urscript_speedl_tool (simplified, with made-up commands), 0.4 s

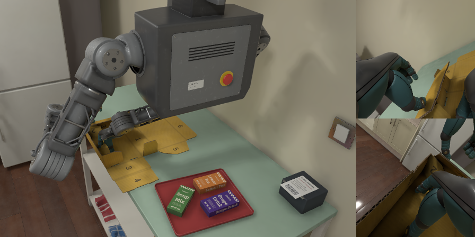R -270 851 1067, -4 100 0, -66 -3 75, 96, tips 12 -11 123, 20 98 127, 3 107 124, -13 104 122. L -332 740 1174, 26 82 51, -37 58 -73, 43, tips 17 -21 124, 21 -79 125, 4 -79 125, -13 -80 122. Base. Camera 865, 2 53 85, 100 -5 0

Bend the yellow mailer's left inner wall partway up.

right: speedl(in_tool([0.000, 0.000, 0.000, 0.00, 0.00, 0.00]), a=5)
right: rq_move(32)
right: set_thumb([0.000, 0.021, 0.003])
right: set_index([-0.001, -0.010, 0.004])
right: set_middle([0.000, -0.007, 0.000])
right: set_ring([0.000, 0.000, 0.000])
left: speedl(in_tool([-0.145, -0.112, -0.027, 0.00, 0.00, 0.00]), a=5)
left: rq_move(106)
left: set_thumb([-0.002, 0.011, 0.001])
left: set_index([0.000, 0.000, 0.000])
left: set_middle([0.000, 0.000, 0.000])
left: set_ring([0.000, 0.000, 0.000])
set_base([0.000, 0.000, 0.000])
